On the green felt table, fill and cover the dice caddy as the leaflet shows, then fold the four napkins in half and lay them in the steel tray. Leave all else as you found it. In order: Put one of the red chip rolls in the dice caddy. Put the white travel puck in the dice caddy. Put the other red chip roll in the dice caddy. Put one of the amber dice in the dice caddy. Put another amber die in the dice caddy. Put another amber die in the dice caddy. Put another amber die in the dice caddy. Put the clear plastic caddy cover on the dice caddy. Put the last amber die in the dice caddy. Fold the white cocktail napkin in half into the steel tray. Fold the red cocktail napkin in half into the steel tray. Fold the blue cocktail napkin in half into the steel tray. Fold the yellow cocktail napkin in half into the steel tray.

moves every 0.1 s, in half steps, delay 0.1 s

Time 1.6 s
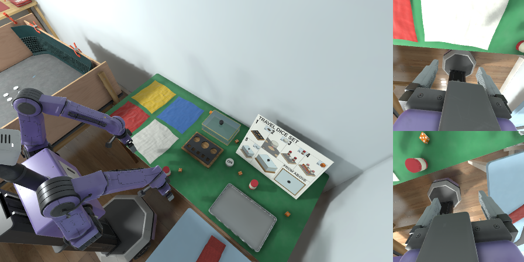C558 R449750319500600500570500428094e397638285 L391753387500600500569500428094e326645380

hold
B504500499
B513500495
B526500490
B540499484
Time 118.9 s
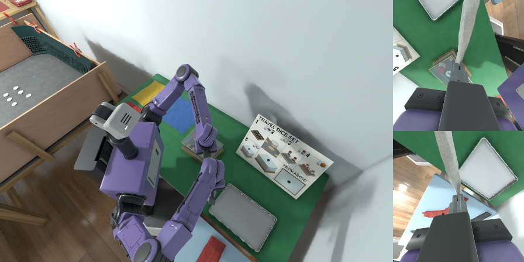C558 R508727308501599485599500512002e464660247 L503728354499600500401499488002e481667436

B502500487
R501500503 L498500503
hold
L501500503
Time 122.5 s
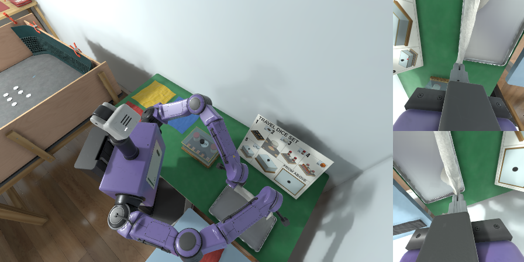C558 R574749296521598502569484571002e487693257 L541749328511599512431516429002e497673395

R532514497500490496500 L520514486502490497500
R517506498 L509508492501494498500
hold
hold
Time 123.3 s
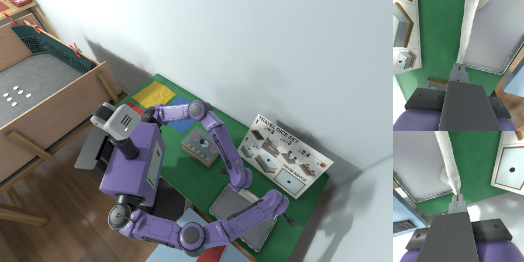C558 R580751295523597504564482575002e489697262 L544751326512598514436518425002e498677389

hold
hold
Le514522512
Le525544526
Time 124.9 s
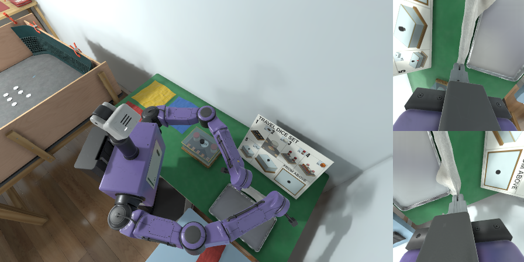C558 R585752301529594517562468572002e490700263 L549752332520595524438531428002e505698396

R502528501507500495500 L499528502508500493500
R491530488504500498500 L488532489e500520488
R482530478 L481530480e499518486
R478530474 L477530475
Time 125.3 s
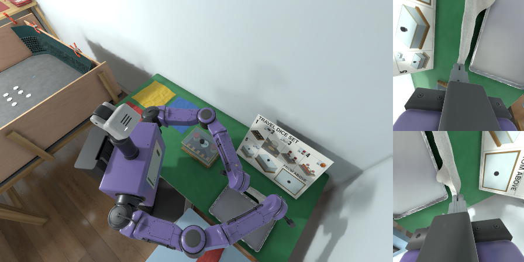C558 R585757302532592521561463570002e490702260 L549757332524593529440537429002e505699394

R476528470501500498500 L475528472
R474528469 L473526471
R473526466501500498500e479512451 L472524468501500498500
R472524468501500498500 L472524468
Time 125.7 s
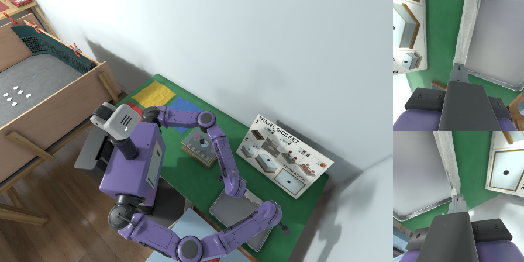C558 R581762297532592522560462570002e487703252 L545762327524593529440537430002e505702390

R475524467 L473526471504500498500
R474524469504500498500 L473526471
R474526469504500498500 L473526471504500498500e492516470
R474526469504500498500 L473524471
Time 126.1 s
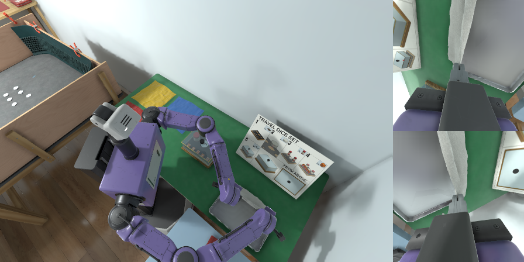C558 R576767291534591524560460570002e483705244 L540767321525592530440540430002e504703385

R476526470504500498500 L473524471504500498500
R476526470 L475524472504500498500
R476524470502500497500 L475524474504500498500
R476522473502500497500 L475524474502500497500
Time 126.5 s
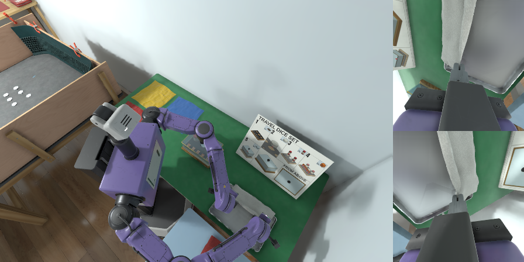C558 R571772286535590526559458569002e478707237 L536771316527591532441542431002e502706379

R476522473 L475522474502500497500
R478522474504500498500 L477522475
R478522474e486506480 L477520475503500499500e486518471
R480520475e477514475 L477520475503500499500e484520472
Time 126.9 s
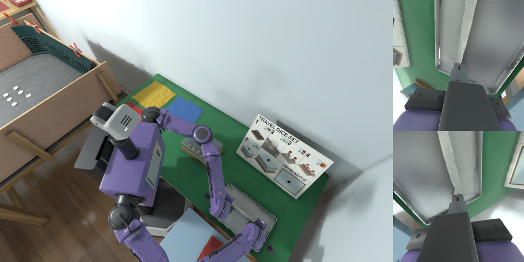C558 R567776281537589527558455568002e473708232 L532776311529590533442544432002e500707374

R480518475501500498500 L477518475503500499500
R480518475 L479516476501500498500
R482516476501500498500 L480516479501500498500
R482516478 L481516480
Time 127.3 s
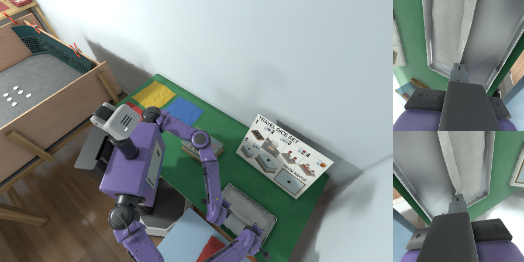C558 R563779277537588528558454568002e469710228 L528779307530589535442546432002e497710368

R482514478 L481514480
R484512479 L483512481
R485510482 L482510483
R488508484 L487508486e491518488
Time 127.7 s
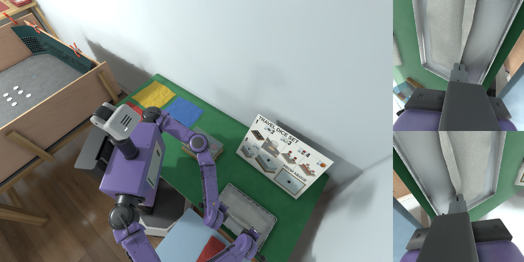C558 R560782273537588528557454568002e466711225 L525781303530589535443546432002e495712364

R493508489 L490506490e493518492
Le497512494
R498502499
hold
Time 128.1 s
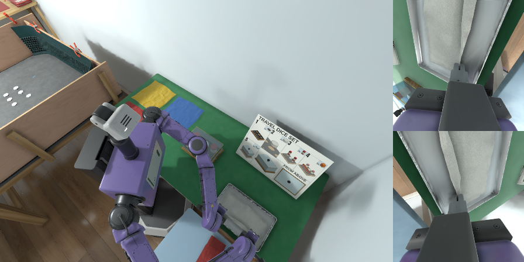C558 R559783271537588528557454568002e464712224 L524783301530589535443546432002e493714363

L497500501
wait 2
R500498500500502500516 L499500502502500501516
hold
R500496500 L500496500
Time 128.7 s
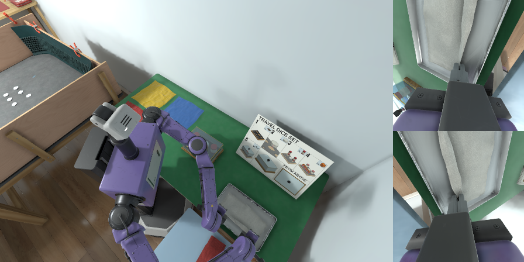C558 R559783271537588528558454567018e464711224 L523783301530589535442546432002e493714363

R500496500
R498494499 L498494499
R498492499 L498492499
R497490498 L498490499
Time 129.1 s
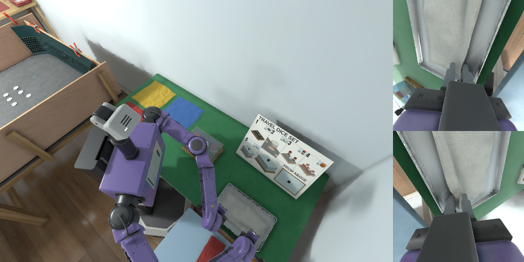C558 R559782271538588528558454567018e464711223 L523782301529589536442546433018e493714362

R498488496 L498490496
R496486495 L496486495
R495482493 L494480494500502500500
R493476492 L492476493e500496500
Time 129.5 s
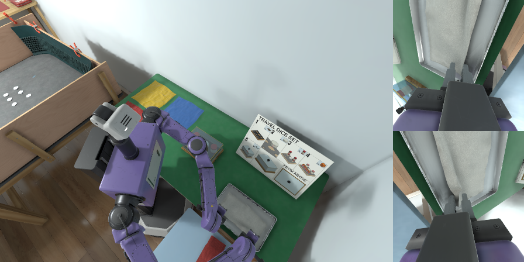C558 R558780270538588528558454567018e463710223 L523780301529589535442546433018e493713362

R491472492500500500503 L492472491500500500503
R491464492499500502500 L492466491497500501500
R492458491495500504503 L493458492495500504503e504484505
R492448491493500508500e498484499 L492448491492500507500e509480512
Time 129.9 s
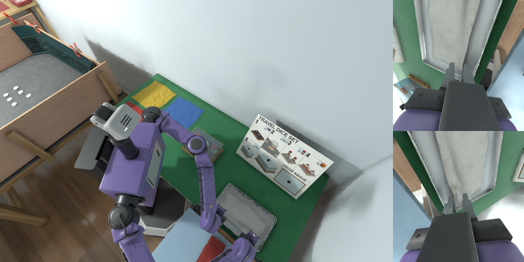C558 R557775269538588528558454567021e461708221 L521775299530589535442546433021e493711361

R493440492491498511504e500494500 L493440492491500508504e509474512
R490436494492498514500e506478506 L491436495490500510500e511468518
R487436495492500514503 L491436500490502510503e514468524
R478444506492506514500 L487446515490508510500
